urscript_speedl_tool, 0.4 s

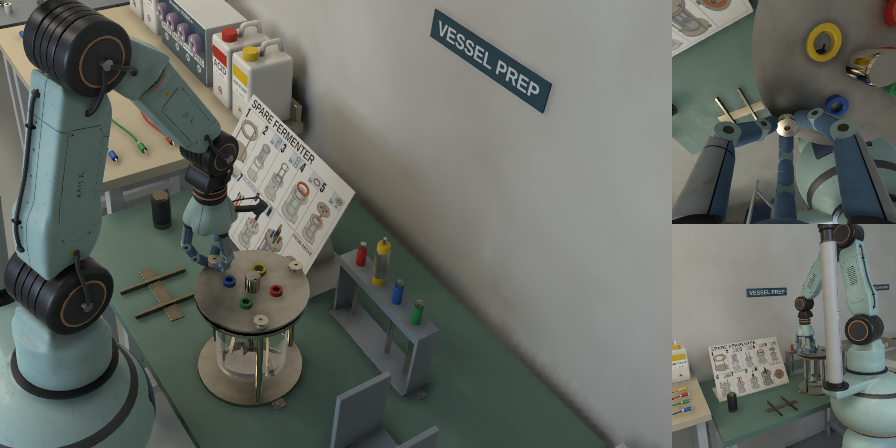R -148 1024 1086, -1 100 0, -31 0 -95, 17, tips 0 -15 145, 20 9 146, -9 8 144. Base. Camera 2036, 5 65 76, 100 -8 0

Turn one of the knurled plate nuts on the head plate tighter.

speedl(in_tool([-0.001, 0.001, 0.000, 0.00, 0.00, 0.04]), a=5)
rq_move(235)
set_thumb([0.000, -0.036, 0.034])
set_index([0.043, 0.023, 0.052])
set_middle([-0.036, 0.021, 0.045])
set_base([0.000, 0.000, 0.000])
